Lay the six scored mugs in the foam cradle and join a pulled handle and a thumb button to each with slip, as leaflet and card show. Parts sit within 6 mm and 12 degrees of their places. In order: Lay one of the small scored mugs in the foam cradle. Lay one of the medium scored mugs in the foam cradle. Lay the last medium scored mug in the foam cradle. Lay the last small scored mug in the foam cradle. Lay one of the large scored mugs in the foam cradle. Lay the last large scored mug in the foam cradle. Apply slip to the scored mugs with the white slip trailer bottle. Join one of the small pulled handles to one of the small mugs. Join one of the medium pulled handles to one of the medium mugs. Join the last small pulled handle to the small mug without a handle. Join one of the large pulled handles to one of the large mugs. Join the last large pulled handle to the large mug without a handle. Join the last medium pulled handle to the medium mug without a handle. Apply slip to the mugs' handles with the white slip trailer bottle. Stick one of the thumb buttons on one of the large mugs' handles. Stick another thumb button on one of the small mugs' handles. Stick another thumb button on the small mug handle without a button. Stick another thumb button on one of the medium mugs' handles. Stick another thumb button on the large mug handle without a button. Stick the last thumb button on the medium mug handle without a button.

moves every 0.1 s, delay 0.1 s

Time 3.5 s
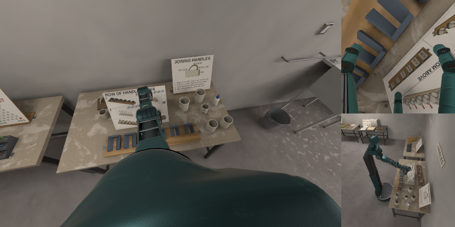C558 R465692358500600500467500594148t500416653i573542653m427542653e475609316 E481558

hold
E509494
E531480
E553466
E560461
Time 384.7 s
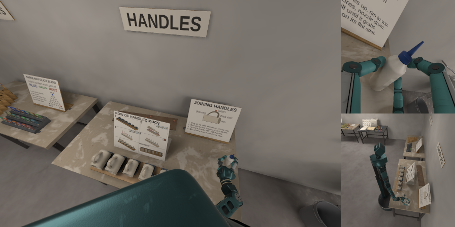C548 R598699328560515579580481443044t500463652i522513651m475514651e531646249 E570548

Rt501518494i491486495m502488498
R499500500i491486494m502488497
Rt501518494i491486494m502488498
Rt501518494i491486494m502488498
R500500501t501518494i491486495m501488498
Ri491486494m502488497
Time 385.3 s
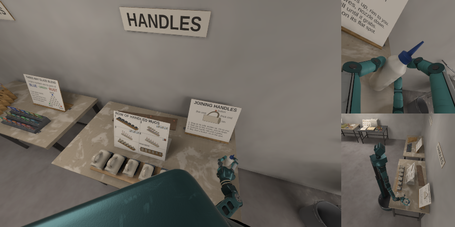C548 R598699328560515578580481442044t500463652i522513651m475514651e532646249 E570548

Ri491486494m502488497
R500500500i491486494m502488497
Rt501518494i491486495m501488498
Ri491486494m501488498
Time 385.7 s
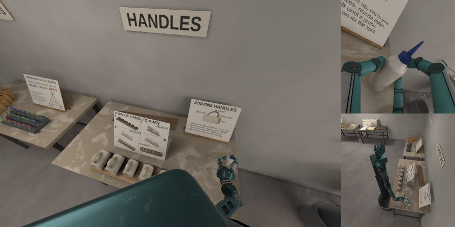C548 R598699328560516578580482442044t500463652i522513651m475514650e532646249 E570548

R500503500i491486494m501488498
R499510499i491486494m501488498
R499512499i491486495m501488498
R501508500i491486495m501488498
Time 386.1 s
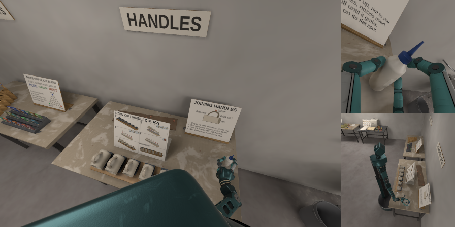C548 R598702328560515578580482442044t500463652i522513651m475514650e534645250 E570548

R500505500i491486494m502488498
R500503500i491486494m502488498
R499503500i491486494m502488498
R500501500i491486495m502488498
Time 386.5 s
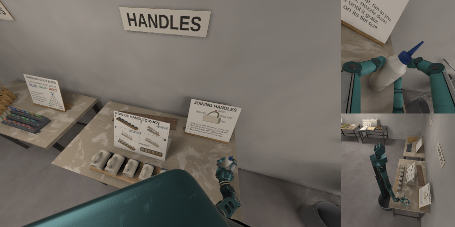C548 R598704328560515578580482442044t500463652i522513651m475514651e537644252 E570548

Ri491486495m502488498
Ri491486495m502488498
Ri490488494m503491498
Rt500508498i496494498m501495499
Rt500499500i500500501m499500500
Ri501501500
Rt500499500i501501500m498501500
Rt500499500i502501500m498501500
